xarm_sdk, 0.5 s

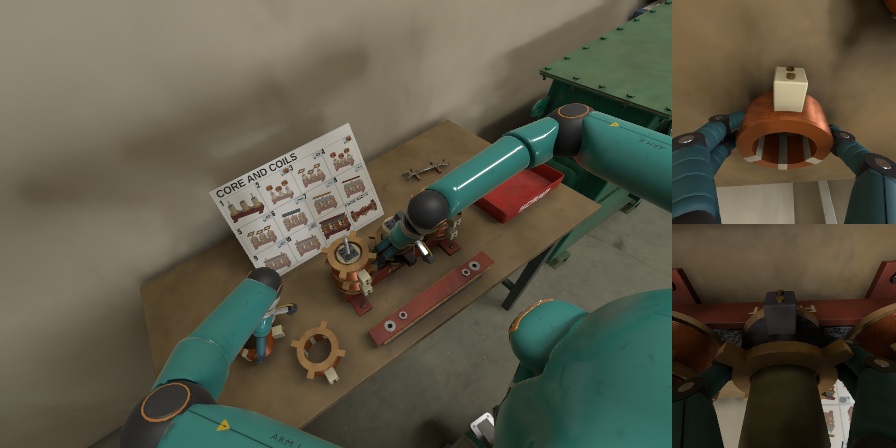R 504 -7 100, 38 0 -92, -2 100 -1, 85, tips 0 -53 145, 12 48 146, -12 51 146. L 535 404 24, 10 38 -92, -96 29 1, 85, tips 0 53 145, 12 -48 146, -12 -51 146. Base. Camera 153 271 755, 60 -22 -77, -52 -84 -16
right.set_servo_cartesian([503.7, -6.7, 99.7, -179.5, 22.6, -178.9])
right.set_gripper_position(576)
right.move_thumb(0.0, -52.9, 145.4)
right.move_index(11.5, 47.9, 146.3)
right.move_middle(-11.5, 51.5, 146.4)
left.set_servo_cartesian([535.3, 403.9, 24.1, 179.2, 22.9, -107.3])
left.set_gripper_position(574)
left.move_thumb(0.0, 52.9, 145.2)
left.move_index(11.5, -47.8, 146.3)
left.move_middle(-11.5, -50.8, 146.5)
base.move(0.0, 0.0, 0.0)

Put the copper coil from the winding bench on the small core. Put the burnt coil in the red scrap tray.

right.set_servo_cartesian([503.8, -7.0, 125.1, -179.5, 22.6, -178.8])
right.set_gripper_position(475)
right.move_thumb(0.0, -12.9, 138.4)
right.move_index(11.5, 15.9, 141.4)
right.move_middle(-11.5, 18.5, 142.4)
left.set_servo_cartesian([535.2, 403.9, 50.5, 179.3, 23.0, -107.4])
left.set_gripper_position(473)
left.move_thumb(0.0, 13.0, 138.3)
left.move_index(11.5, -16.4, 141.4)
left.move_middle(-11.5, -18.3, 142.4)
base.move(0.0, 0.1, 0.0)
